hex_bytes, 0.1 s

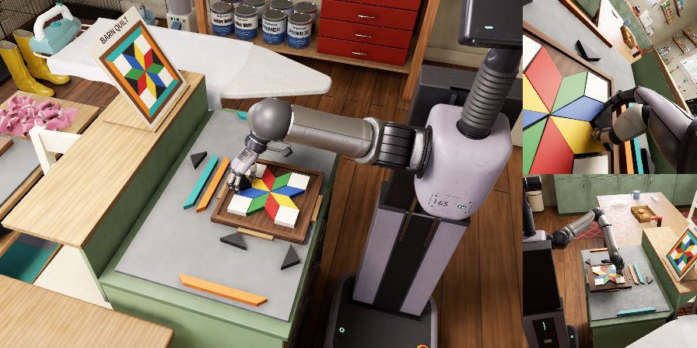R -50 940 878, -3 100 0, -76 -2 -65, 40, tips 12 13 105, 20 64 105, 4 67 105, -8 36 47. Base. Camera 1846, 0 71 70, 100 0 0

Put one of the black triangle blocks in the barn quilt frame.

8008008008008008007428077ED7FF8018137FD7F8810800800800800800800800
